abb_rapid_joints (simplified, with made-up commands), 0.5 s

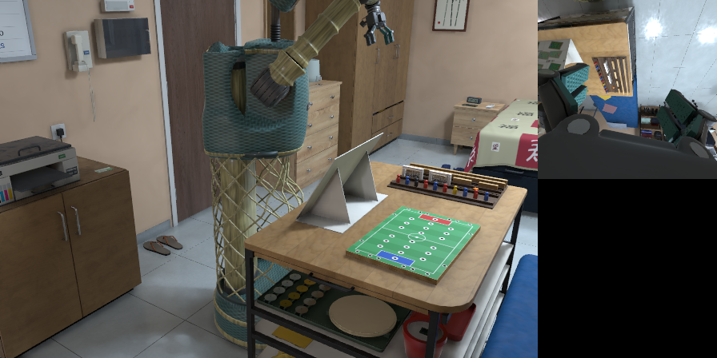R joints 138 -11 85 83 123 100 -48, 504 331 568, 27 -27 -92, 69 72 -1, 112. Torso joints 725. Base. Camera 487 -2121 749, -20 92 -34, 98 21 -1
MoveAbsJ [138.2,-11.0,85.2,83.1,122.7,99.6,-47.6], v10, fine, tool0;
g_MoveTo 111.9;
Set_torso [725.3];
Set_base [0.0,0.0,0.0];

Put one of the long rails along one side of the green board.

MoveAbsJ [138.3,-11.2,85.3,82.9,122.7,99.6,-47.5], v300, fine, tool0;
Set_base [45.9,-4.0,-10.2];
